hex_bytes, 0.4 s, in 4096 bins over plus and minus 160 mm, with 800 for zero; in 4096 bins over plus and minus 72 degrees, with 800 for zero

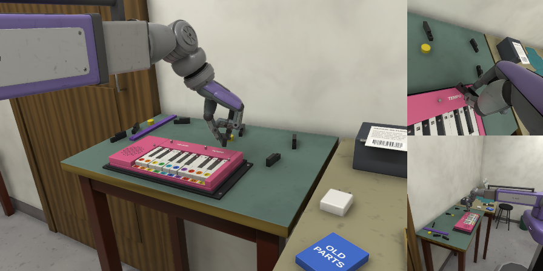R 20 272 675, -13 99 -4, 96 14 22, 0, tips 24 44 121, 22 65 123, 7 37 86, -9 31 79, -18 32 71. Base. Camera 1214, -3 37 93, 100 7 0

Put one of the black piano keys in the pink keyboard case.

6F86AB8657B8856B5FFFF800800800800800800800800800800800800800800800800800800
